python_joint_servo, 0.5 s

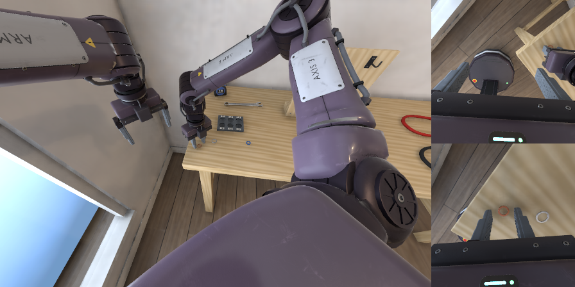R joints -61 145 36 99 -51 18 149, 503 -252 23, 0 0 -100, 0 -100 0, 36. L joints 137 -15 -134 76 -40 56 -171, 504 -91 204, 0 0 -100, 0 -100 0, 110. Torso joints 712. Camera 116 -48 566, 49 -38 -79, -61 -80 0
right.servo_j([-1.065, 2.527, 0.626, 1.721, -0.885, 0.311, 2.594])
right.gripper.move(0.036)
left.servo_j([2.389, -0.268, -2.343, 1.324, -0.698, 0.982, -2.984])
left.gripper.move(0.110)
torso.move(0.712)

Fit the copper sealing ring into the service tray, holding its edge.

right.servo_j([-1.093, 2.531, 0.621, 1.711, -0.865, 0.294, 2.593])
